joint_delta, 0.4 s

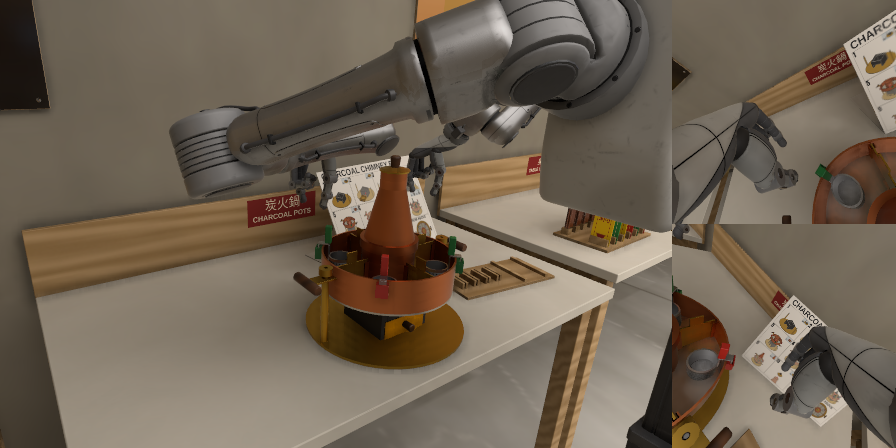R joints 85 60 -115 123 23 -46 98, 594 -149 263, -1 0 -100, 95 33 0, 24, tips 14 23 134, 16 79 136, 7 47 80, -11 44 71. L joints 49 50 -65 127 28 -99 97, 589 181 285, 0 0 -100, -95 -32 0, 24, tips 14 -23 134, 17 -79 135, 7 -47 80, -11 -44 71. Torso joints 860. Base. Camera -228 697 577, 77 -54 -34, -57 -82 3

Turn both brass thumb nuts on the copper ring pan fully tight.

R500498500494503504498501t500500500i500500500m500500499r500500500 L501498500494501503498499t500500500i500500500m500500500r500500500 B413536500
